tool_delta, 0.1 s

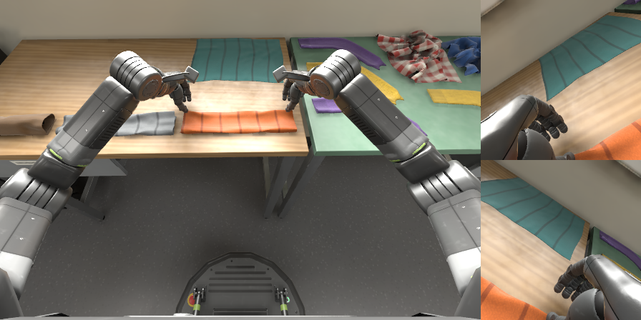R 142 464 471, -14 99 5, -2 -6 100, 27, tips 15 26 124, 21 68 125, 4 68 125, -13 69 122, -28 70 110. L -163 465 467, 14 99 5, 1 5 -100, 27, tips 15 -26 124, 21 -68 125, 4 -68 125, -13 -69 121, -27 -71 109. Base. Head 0 52. Camera 1271, 0 86 50, 100 0 0

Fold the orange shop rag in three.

R505497485500500500499t500500500i500500500m500500500r500500500l500500500 L505502485500500500499t500500500i500500500m500500500r500500500l500500500 B500500500 E499500
